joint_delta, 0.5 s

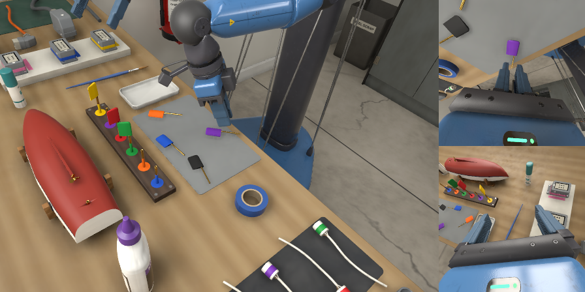R joints 5 0 107 22 -62 152, 590 -183 158, 72 28 -64, 36 -93 0, 94. L joints -10 22 71 -13 -109 135, 507 189 51, -24 25 -94, -79 -61 4, 16. Torso joints 761. Camera 925 551 523, -53 -46 -71, -72 69 8

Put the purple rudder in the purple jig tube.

R500500500501500499500 L476527432450485547500
